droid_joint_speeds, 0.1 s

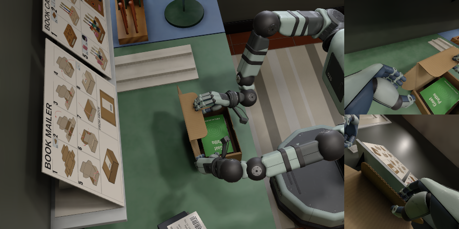R joints 119 -4 18 101 -36 91 -51, 631 -19 209, 94 12 -32, 32 2 95, 19, tips 12 25 105, 16 56 105, 3 57 105, -11 55 102. L joints 121 25 25 52 -13 -60 13, 644 183 230, -34 -65 -68, -93 15 32, 33, tips 13 -17 104, 18 -62 105, 3 -63 105, -11 -63 102. Torso joints 618. Base. Camera 833 936 1653, -6 -55 -83, -98 21 -7

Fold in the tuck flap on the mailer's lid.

[0.70, -0.60, -1.05, 0.66, -0.57, -0.45, 0.87, 0.55, 0.000, 0.000, 0.000, 0.006, 0.024, -0.001, 0.000, 0.000, 0.000, 0.005, 0.012, -0.003, -0.01, 0.00, 0.01, -0.02, 0.00, -0.01, 0.00, 0.59, 0.000, 0.000, 0.000, 0.000, 0.000, 0.000, 0.000, 0.000, 0.000, 0.000, 0.000, 0.000, 0.000, 0.000, 0.000, 0.00]
